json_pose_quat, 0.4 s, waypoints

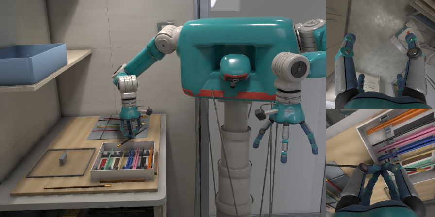R 207 -389 873, 1 1 -100, 68 -74 0, 5, tips 0 -9 122, 9 0 122, 0 9 122, -8 0 122. L 503 204 1010, 0 0 -100, 0 -100 0, 126, tips 0 73 123, 73 0 123, 0 -73 123, -73 0 123. Base. Camera 1394 208 1387, -89 -34 -29, -35 94 -4
{"right": {"position": [0.207, -0.389, 0.873], "rotation": [0.003, -0.932, -0.363, -0.007], "gripper": 0.005, "thumb": [0.000, -0.009, 0.122], "index": [0.009, 0.000, 0.122], "middle": [0.000, 0.009, 0.122], "ring": [-0.008, 0.000, 0.122]}, "left": {"position": [0.503, 0.204, 1.010], "rotation": [0.000, 1.000, 0.000, 0.000], "gripper": 0.126, "thumb": [0.000, 0.073, 0.123], "index": [0.073, 0.000, 0.123], "middle": [0.000, -0.073, 0.123], "ring": [-0.073, 0.000, 0.123]}, "base": [0.000, 0.000, 0.000]}

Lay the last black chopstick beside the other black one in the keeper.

{"right": {"position": [0.279, -0.316, 0.873], "rotation": [0.002, -0.865, -0.501, -0.007], "gripper": 0.000, "thumb": [0.000, -0.003, 0.119], "index": [-0.003, 0.000, 0.115], "middle": [0.000, -0.002, 0.116], "ring": [0.004, 0.000, 0.115]}, "left": {"rotation": [0.000, 1.000, 0.000, -0.001]}}
